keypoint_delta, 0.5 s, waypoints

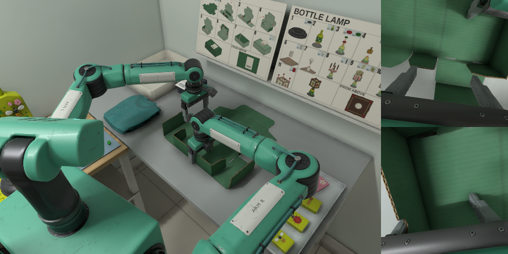R -2 823 732, -8 99 13, 76 -3 65, 90. L -15 728 881, 2 100 1, -75 1 -66, 100. Base. Camera 837, -4 67 74, 100 5 0

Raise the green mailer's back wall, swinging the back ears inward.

R503515503496497496496503496 L536543533500502501500500501 B500500500
